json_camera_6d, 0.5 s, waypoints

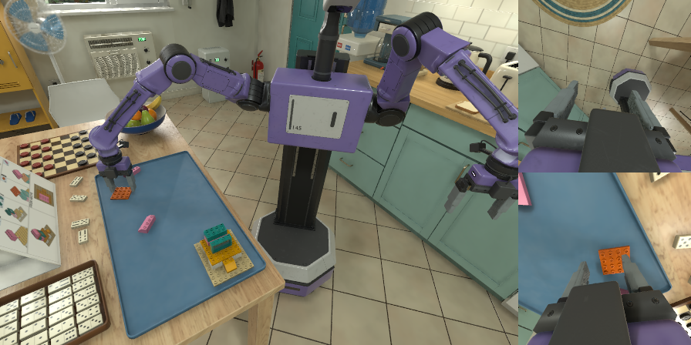R -499 54 983, -2 79 62, -100 4 -9, 62. L 541 94 683, -3 79 62, -98 -14 12, 94. Base. Camera 720, 3 -78 -62
{"right": {"position": [-0.499, 0.054, 0.983], "rotation": [0.094, 0.617, -0.781, -0.995, 0.042, -0.087], "gripper": 0.062}, "left": {"position": [0.541, 0.094, 0.683], "rotation": [-0.179, 0.604, -0.777, -0.983, -0.136, 0.121], "gripper": 0.094}, "base": [0.000, 0.000, 0.000]}

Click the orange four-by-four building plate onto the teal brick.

{"right": {"position": [-0.521, 0.045, 0.994], "rotation": [0.068, 0.618, -0.783, -0.997, 0.016, -0.074], "gripper": 0.062}, "left": {"position": [0.542, 0.095, 0.683], "rotation": [-0.179, 0.604, -0.777, -0.983, -0.136, 0.121], "gripper": 0.094}, "base": [0.000, 0.000, 0.000]}
